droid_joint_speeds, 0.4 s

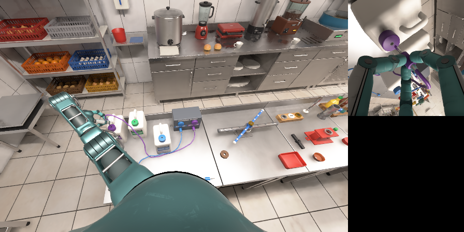R joints -50 58 48 3 -102 95, 513 389 234, 47 -38 -80, 54 -58 60, 11, tips 0 -8 147, 14 8 151, -14 8 150. Torso joints 741. Base. Camera 105 2 829, 61 1 -79, 2 -100 0

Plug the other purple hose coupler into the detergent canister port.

[-0.01, -0.04, 0.01, 0.00, 0.03, 0.00, 1.00, 0.000, 0.000, 0.000, 0.000, 0.002, -0.002, 0.000, 0.000, 0.000, 0.000, 0.000, 0.000, 0.000]
